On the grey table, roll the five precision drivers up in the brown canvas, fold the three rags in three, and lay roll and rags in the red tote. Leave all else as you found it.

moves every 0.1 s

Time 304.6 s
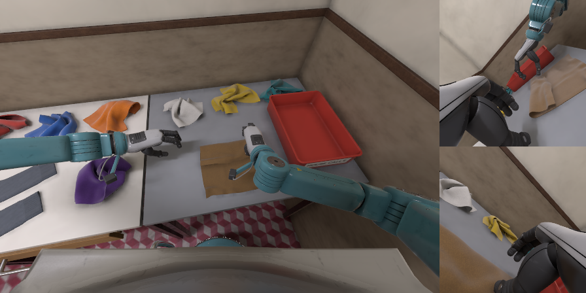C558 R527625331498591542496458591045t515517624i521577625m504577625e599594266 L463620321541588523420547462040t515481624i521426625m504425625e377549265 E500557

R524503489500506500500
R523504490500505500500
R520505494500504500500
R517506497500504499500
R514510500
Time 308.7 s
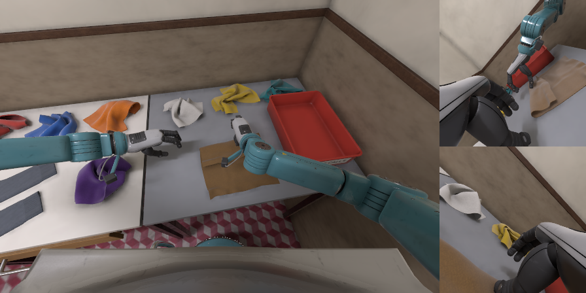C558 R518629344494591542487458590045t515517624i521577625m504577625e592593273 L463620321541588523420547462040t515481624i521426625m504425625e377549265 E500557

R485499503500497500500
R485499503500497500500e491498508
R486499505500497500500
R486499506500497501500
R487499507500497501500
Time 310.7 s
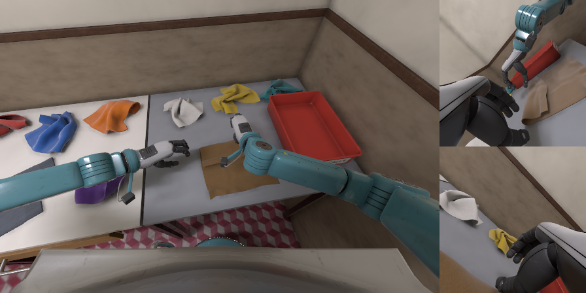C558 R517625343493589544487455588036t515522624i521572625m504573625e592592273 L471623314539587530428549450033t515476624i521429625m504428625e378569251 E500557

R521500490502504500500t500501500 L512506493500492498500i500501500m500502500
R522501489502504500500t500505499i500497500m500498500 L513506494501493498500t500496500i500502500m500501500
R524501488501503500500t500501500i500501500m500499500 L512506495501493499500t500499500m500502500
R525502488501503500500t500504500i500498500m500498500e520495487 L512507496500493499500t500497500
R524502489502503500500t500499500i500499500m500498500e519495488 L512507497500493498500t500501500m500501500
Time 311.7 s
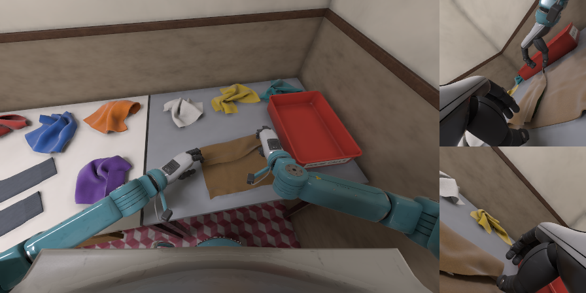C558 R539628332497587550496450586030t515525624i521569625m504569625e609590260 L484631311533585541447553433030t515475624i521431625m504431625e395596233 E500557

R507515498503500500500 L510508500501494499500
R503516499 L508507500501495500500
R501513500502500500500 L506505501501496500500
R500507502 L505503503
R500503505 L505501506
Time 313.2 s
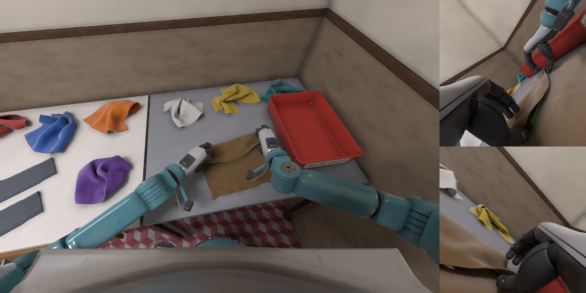C558 R540634339498585553496447585030t515525624i521569625m504569625e607592260 L492634319531584544452554431030t515476624i521431625m504431625e409605236 E500557

hold
hold
R500500500498500500500t500502500i500498500m500497500 L498500501t500498500i500502500m500502500
R500501500496500500500m500499500 L496501502t500497500m500501500
R500502499495500500500t500506499i500496499m500498499 L496501501499500501500t500498500m500502500
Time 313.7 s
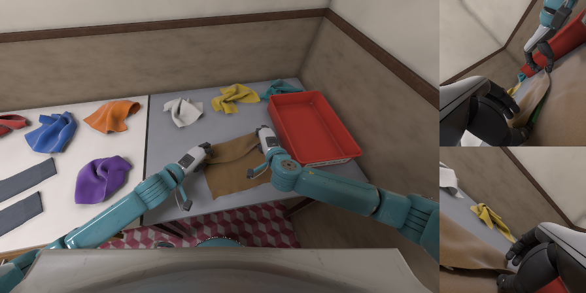C558 R540634340498587550496450587026t515526624i521567625m504568625e607591261 L491634320531584544452554431027t515474624i521433625m504432625e408605236 E500557

R500502498495500500500t500503500i500496500m500496500 L498502499t500496500i500504500m500505500
R500501499495500500500t500503500i500496500m500495500 L499502498499500501500t500496500i500504500
R500501499495500500500t500502501 L498502498t500496500i500504500m500505500
R500501499496500499500t500503500i500496500m500495500 L498501498499500501500t500496500i500504500m500505500
R500501498496500499500t500503500i500496500m500495500 L498501498t500496500i500504500m500505500
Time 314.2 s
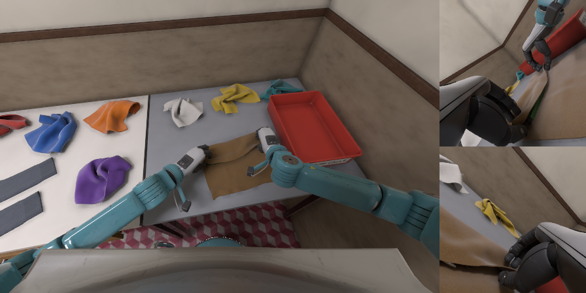C558 R540635338498591542496458590015t516532624i521562625m504562625e607590263 L490635319529585543451552430015t515469624i521438625m504439625e407604236 E500557

R500502498495500500500t500504500i500496500m500495500 L499502498499500500500t500496500i500505500m500505500
R500501498495500500500i500496500m500495500 L499502498499500500500t500496500i500505500m500505500
R500501498495500500500t500503500i500496500m500495500 L499502498499500501500t500496500i500505500m500505500
R500501499496500500500t499503500i500496500m500495500 L499501498499500501500t500496500i500505500m500505500
R500501499497500500500t499503500i500495500m500495500 Lt500496500i500506500m500505500
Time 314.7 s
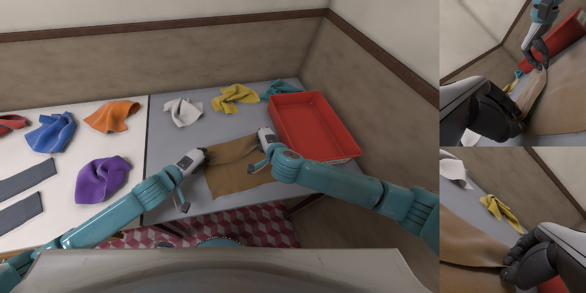C558 R540636337498594535496465594003t515537624i521556625m504554625e607589264 L490635318529586541451550429003t516463624i521444626m504446625e407604236 E500557

Rt500503500i500495500m500495500 Lt500496500i500506500m500505500
R500500500t500503501i500495500m500495500 Lt499495500i500507499m500505500
Rt500503501i500495500m500495500 Lt499495500i500508498m500505500
Rt500505500i500494499 L500501500t500493499i499503498
Rt500507499 Lt500493498i499507498m500503498
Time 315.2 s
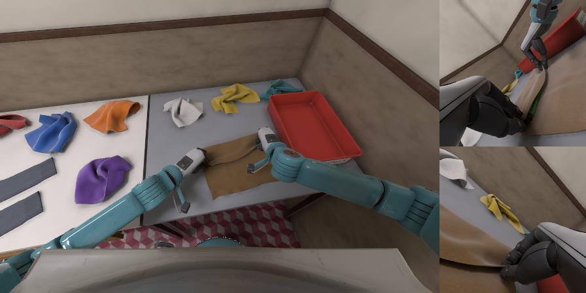C558 R540636337498594534496466594000t515538625i521552626m504550627e607589265 L490635318529586541451550429000t515462626i522447626m504450627e407604236 E500557

Rt500506499i500496499 Lt501488496i498510496m500505497
Rt501508498i499494498m500496498 Lt501485495i499512496m501506497
Rt501512496i499491497m501494497 Lm501506497
Rt501515495i498489496m501493496
hold
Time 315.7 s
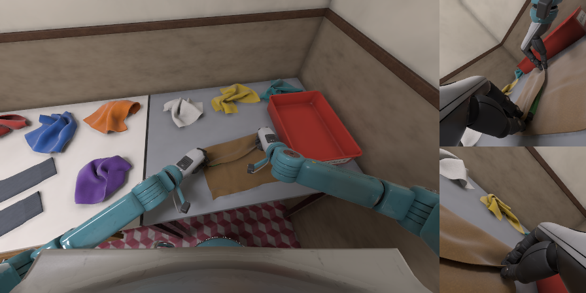C558 R540636337498594534496466594000t515539625i521551626m504549627e607589265 L490636318529586541451550429000t516461625i523448626m504451626e407604236 E500557

Rt501514495
hold
hold
hold
hold
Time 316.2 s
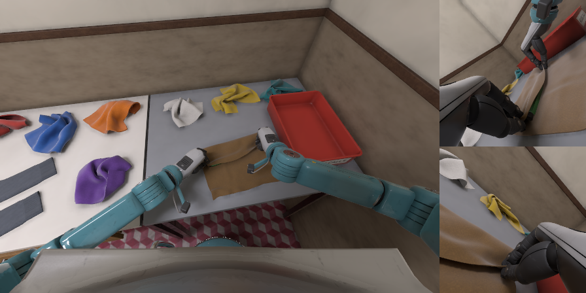C558 R540636337498594534496466594000t515539625i521550626m504549626e607589265 L490636318529586541451550429000t516461625i523448626m504451626e407604236 E500557

R500497501t502515495 L500496501499500500500t500484495
R500493501t502516495 L500492502499500501500i497512495m500506497
R500489502 L499488504499500501500
R499486503499500500500 L499485505499500501500
R498485505i499489496 L499484507498500501500i499513495
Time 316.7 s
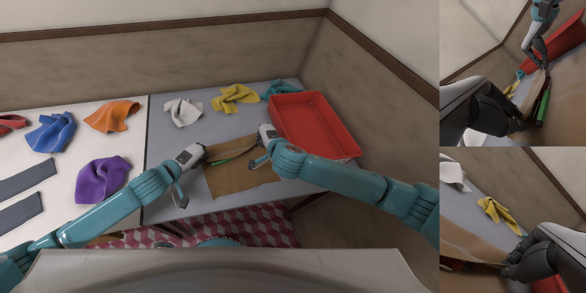C558 R540631338499594533496467594000t515539625i521551626m504549626e608587266 L489630319527588540450548428000t515460625i521447626m504451626e405603239 E500557

R498484507499500500500 L499484509497500502500
R498485509498500500500e499492512 L498483511497501502500
R498485510498499500500e499490513 L497483514497502502500
R497486512498499500500 L497485516498502502500
R497486515498498500500 L497487517498502502500
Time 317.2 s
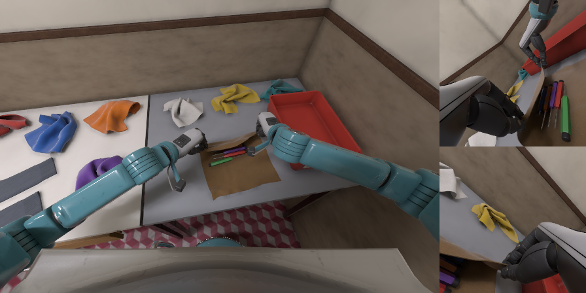C558 R538623343498595530495470595000t515539625i521551626m504549626e607584271 L488622326525590535447543427000t516460625i523447626m504451626e403598250 E500557

R497490516497498500500 L497491518497502501500
R497493516497498500500 L496495519498502501500
R496497516498498500500 L496499519498502501500
R496500517498498500500 L496502519499502501500
R496502518498498500500 L495504520499502501500
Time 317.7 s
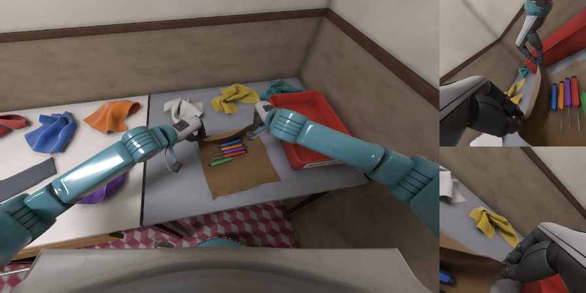C558 R536621352497597525491474596000t515539625i521551626m504549626e604581277 L486621336524592531443539427000t516460625i523447626m504451626e402593260 E500557

R496504518498499500500 L495505520499502501500
R497505517498499500500 L495504519499502501500
R497506515497499500500 L497505518499502501500
R497507514498499499500 L497507517499502501500
R497509513498499499500 L497509516499502500500
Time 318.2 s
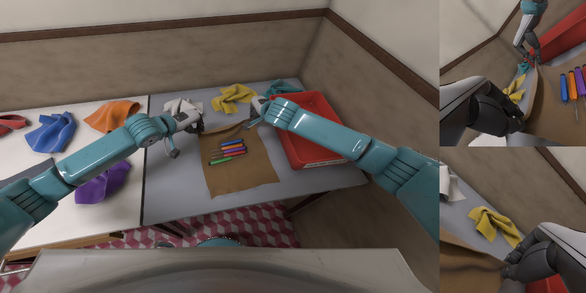C558 R535624360497598522489478597000t515539625i521551626m504549626e598580282 L484623345523593528440537429000t516460625i523447626m504451626e402589267 E500557

R498512512498499500500 L496512515499502500500
R498513511498499500500e492498506 L497514514499501501500
R498513510 L497514513499501501500
R498513508499499500500 L498513511
R499512506 L498512508500501501500
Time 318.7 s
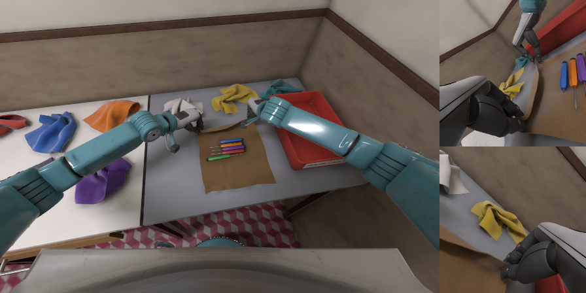C558 R534631365498598518487482598000t515539625i521551626m504549626e594580285 L482631352523594526438535430000t516460625i523447626m504451626e405587272 E500557

R499509504499500500500 L499509505
R500505502 L499505503
hold
L500500500
R500500500
hold
Rt501511496i500494498m500497498
Rt501502498i501505501m500504499
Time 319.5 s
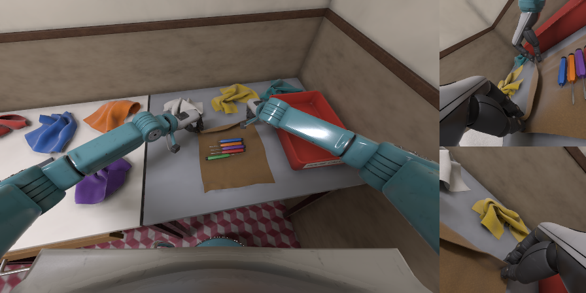C558 R533633366498598517487482598000t515539625i521551626m504549626e592581285 L482633353523594526438534430000t516460625i523447626m504451626e406587273 E500557

Rt501497499i500507500m500509500
Rt500496499i500509500m500509499
Rt500495500i500509499
Rt500497500i500504499
Rt500499500
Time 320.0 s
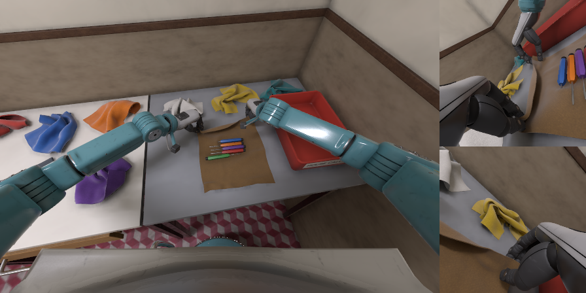C558 R533633366498598517487482598010t515535624i521560625m504559625e592581285 L482633353523594526438534430000t516460625i523447626m504451626e406587273 E500557

Rt500498500i500501500m500503500
R500497499499500500500m500502500
R500494497t500497500i500502500m500503500
R499491496498500500500t500496500i500503500m500503500
R498488495497500500500
R496484494496500499500t500495500i500505500m500505500
